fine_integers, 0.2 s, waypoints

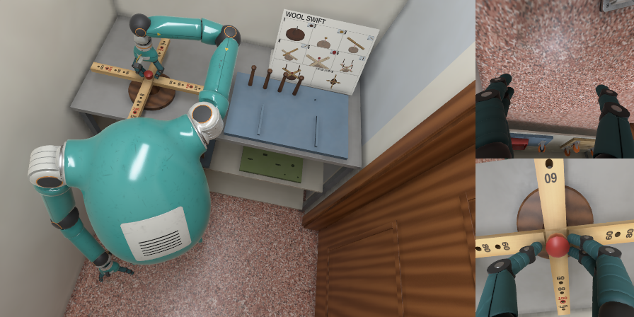R 454 -107 918, 0 3 -100, 54 84 2, 39, tips 0 -28 145, 12 28 147, -12 27 147. L -166 299 233, -27 -2 -96, -18 -98 7, 126, tips 0 75 145, 12 -74 147, -12 -74 147. Base. Camera -404 -72 1873, 37 -24 -90, -33 -94 11
45441,-10699,91842,-8797,-30116,-426,3868,0,-2842,14535,1152,2760,14689,-1151,2713,14678,-16596,29917,23334,30580,-2895,-4113,12610,0,7512,14546,1152,-7403,14656,-1151,-7403,14656,0,0,0

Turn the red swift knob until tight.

45338,-10682,91863,-9103,-29968,-519,3815,0,-2851,14578,1151,2711,14680,-1151,2694,14679,-16500,29915,23410,30539,-2886,-4139,12610,0,7514,14545,1152,-7403,14656,-1151,-7403,14656,-3,-5,-2
